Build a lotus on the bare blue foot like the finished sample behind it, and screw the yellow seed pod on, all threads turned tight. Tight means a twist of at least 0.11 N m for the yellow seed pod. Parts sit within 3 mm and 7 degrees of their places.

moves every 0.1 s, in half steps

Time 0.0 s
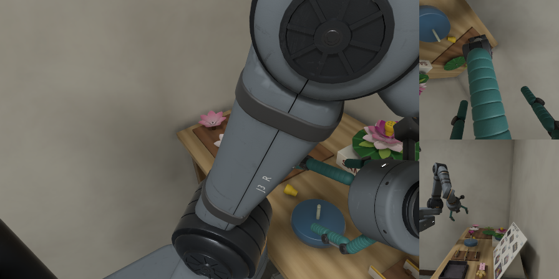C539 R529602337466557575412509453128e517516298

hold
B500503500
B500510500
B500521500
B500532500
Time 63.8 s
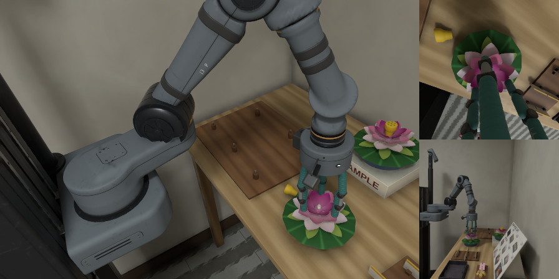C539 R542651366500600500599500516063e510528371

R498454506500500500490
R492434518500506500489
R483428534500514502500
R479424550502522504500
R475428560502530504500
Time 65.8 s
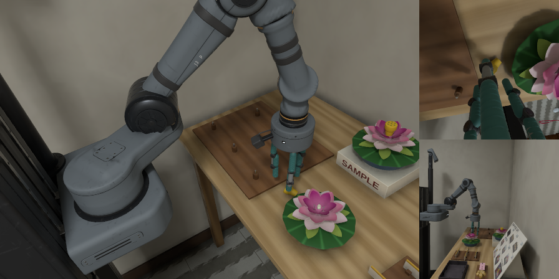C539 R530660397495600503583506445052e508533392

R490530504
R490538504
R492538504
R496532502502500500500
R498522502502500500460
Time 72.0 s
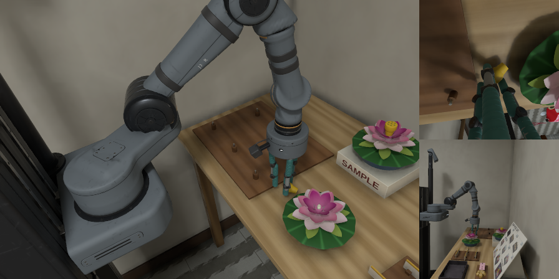C539 R527668397495600497590503457032e510538397

R498498496478464496500
R500498496476458498500
R502496496474456500500
R500496496472456502500
R500496496470454504500
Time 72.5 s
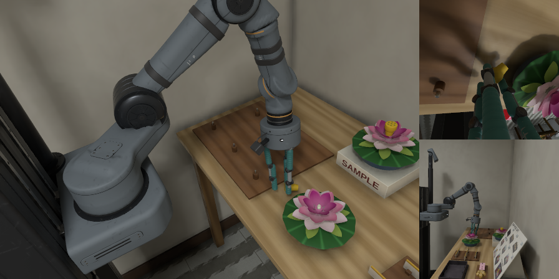C539 R527667396501597476600498493032e504540408

R502496498470454506500
R504494498470456508500
R502494498470458512500
R502494498468458513500
R502496498468458515500
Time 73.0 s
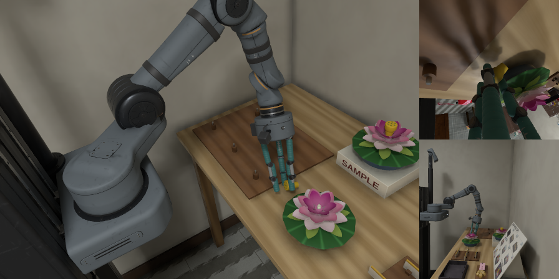C539 R527666396507588452594511533032e502546421

R502494498470460516500
R502494498470462518500
R502494500468464521500
R502494500468466523500
R502494500468466523500
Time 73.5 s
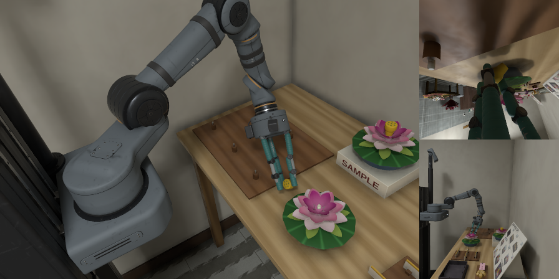C539 R528664395512572432573540556032e501556432

R502494500468468525500
R502494502466470527500
R504496502466472527500
R502498502466474529500
R502500502466476531500
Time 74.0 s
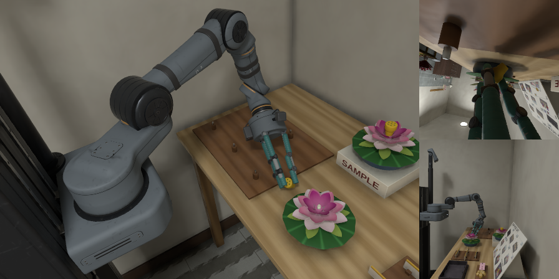C539 R528663396516552416542573554032e499569441

R504502502466478531500
R504504504468480531500
R504504504468482531500
R504504504472484530500
R502504502476488526500
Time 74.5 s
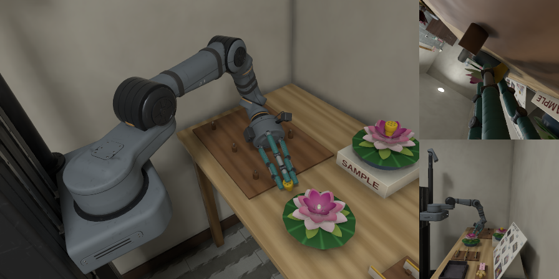C539 R529663396519533407512593535032e498588445

R502504500480492520500
R502504500486494514500
R502504500492496510500
R500504502496498506500
R500506500
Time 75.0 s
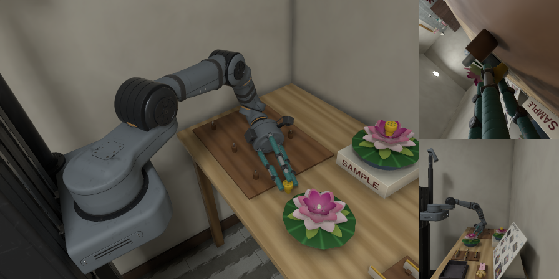C539 R530664397521522405495597522032e496596445

R502508500
hold
hold
hold
hold
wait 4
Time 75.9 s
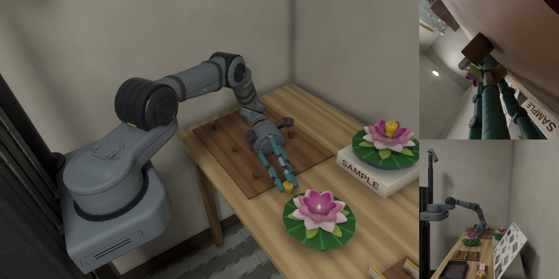C539 R530665397521522405495597522032e496597445

R500500500500500500520
hold
hold
hold
hold
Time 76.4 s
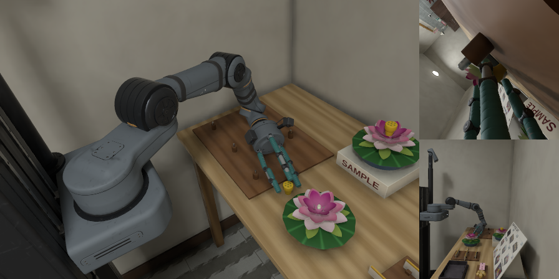C539 R530665397521522405495597522052e496597445

hold
R500498500
R500490500
R498480500
R498482502506502496500
R500490502514504492500
